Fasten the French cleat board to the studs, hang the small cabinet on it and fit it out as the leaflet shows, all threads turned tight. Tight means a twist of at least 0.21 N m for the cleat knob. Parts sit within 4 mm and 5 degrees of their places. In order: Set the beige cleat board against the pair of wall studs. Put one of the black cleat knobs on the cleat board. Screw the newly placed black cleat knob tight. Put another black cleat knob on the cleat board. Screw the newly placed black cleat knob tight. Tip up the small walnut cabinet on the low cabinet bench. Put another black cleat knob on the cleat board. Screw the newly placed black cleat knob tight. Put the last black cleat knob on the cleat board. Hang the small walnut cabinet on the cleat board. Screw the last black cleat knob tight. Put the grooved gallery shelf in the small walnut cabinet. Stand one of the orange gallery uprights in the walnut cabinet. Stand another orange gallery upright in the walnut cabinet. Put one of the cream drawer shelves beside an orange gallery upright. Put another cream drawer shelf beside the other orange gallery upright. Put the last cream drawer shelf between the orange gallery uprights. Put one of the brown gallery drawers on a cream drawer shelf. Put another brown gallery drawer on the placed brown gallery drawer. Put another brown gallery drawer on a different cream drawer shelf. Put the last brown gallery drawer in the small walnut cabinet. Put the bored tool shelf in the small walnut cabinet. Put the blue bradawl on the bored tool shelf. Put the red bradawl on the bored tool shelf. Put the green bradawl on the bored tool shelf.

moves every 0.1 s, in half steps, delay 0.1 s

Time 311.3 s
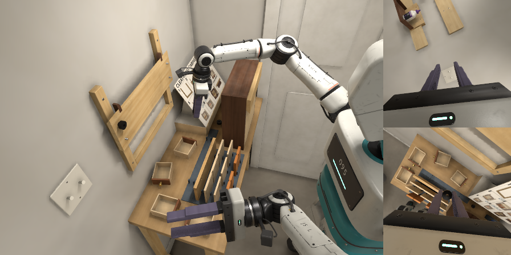C545 R479674444479598498492500600030e566617458 L465639308401499488497404527044e549604253

R524516495498500490500
R541530490498500484500
R557542486500500478500
R568552482500500478500
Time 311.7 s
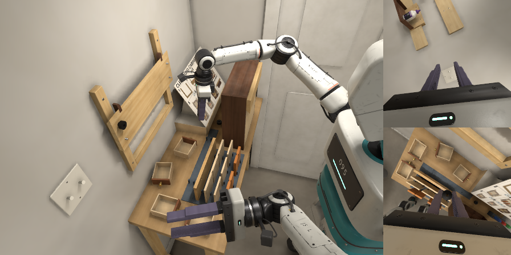C545 R486679442488599498492501600030e567618459 L465639308401499488497404527044e549604253

R576560479498500479500
R578564480501500485500
R576564479
R570564477501500504500e548526541
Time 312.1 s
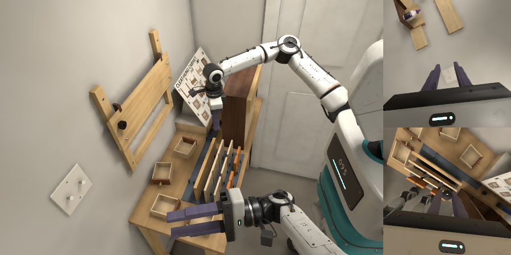C545 R502693438500600499492501600030e571620463 L465639308401500488497404527044e549604253

R565562475502500512500e556532545
R558556477503500518500
R546548480501500519500
R532534483502500516500
